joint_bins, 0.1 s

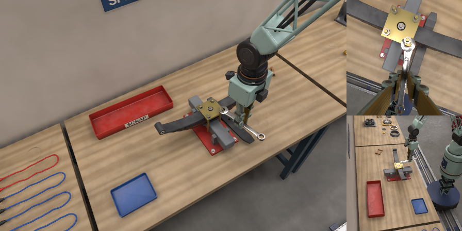R joints -9 27 124 0 29 -3, 624 98 168, 0 0 -100, 22 -97 0, 16. Torso joints 158. Base. Camera 224 539 960, 57 -23 -79, -48 -87 -9

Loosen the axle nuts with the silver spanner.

129 125 129 128 129 127 0 128 128 128 128
